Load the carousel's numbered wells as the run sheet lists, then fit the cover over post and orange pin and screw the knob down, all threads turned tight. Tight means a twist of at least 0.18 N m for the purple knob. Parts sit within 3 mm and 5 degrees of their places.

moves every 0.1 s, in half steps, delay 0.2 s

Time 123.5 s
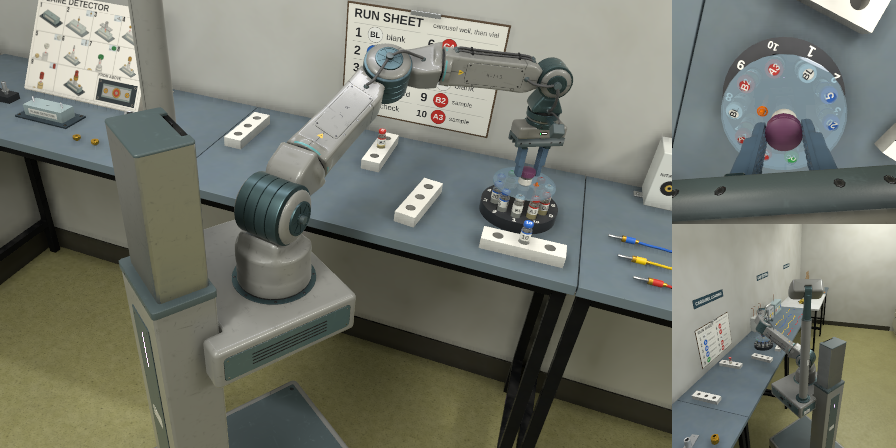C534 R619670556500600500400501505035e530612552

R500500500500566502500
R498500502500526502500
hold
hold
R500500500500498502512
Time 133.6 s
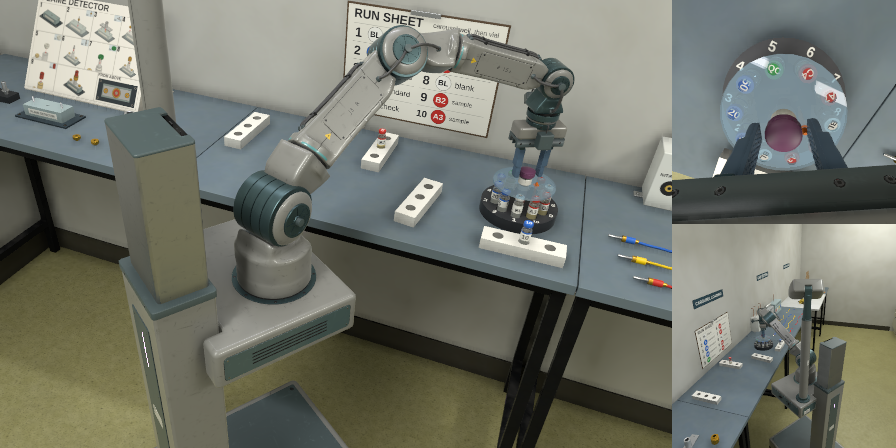C534 R618671556500600499594500534046e534597538

R500500500500390498500
R500500502500390498500
R500498498500392500500e508490481
R500500498500416500500
R500500502500458500500
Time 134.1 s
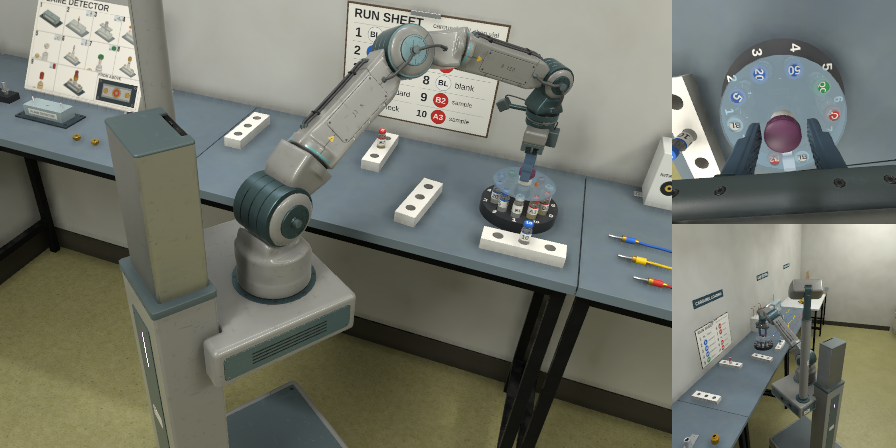C534 R618671555500600499514501599046e536594532

R500500500500488500500
hold
hold
R500500500500500500460
R500498500500500500460
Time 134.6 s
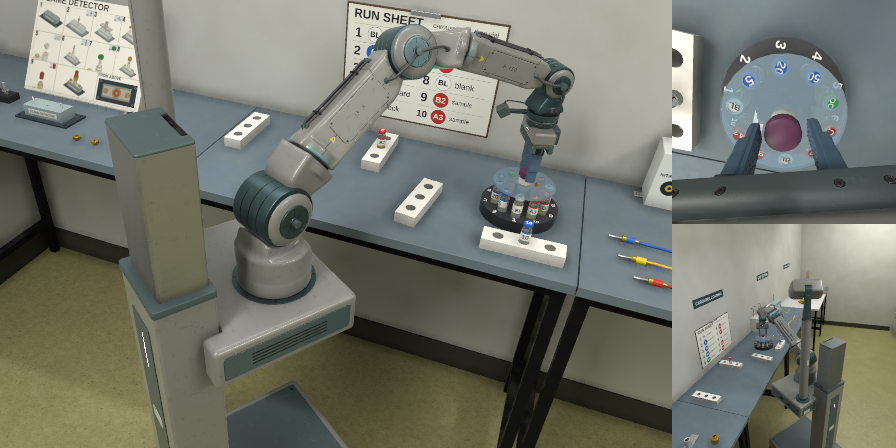C534 R619671556500600499503501600046e536593531

R500500500500500500460
hold
hold
R500498500500500500460
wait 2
R500498500502526500500
R500500500502570500500
R500500502500602500500e491512523
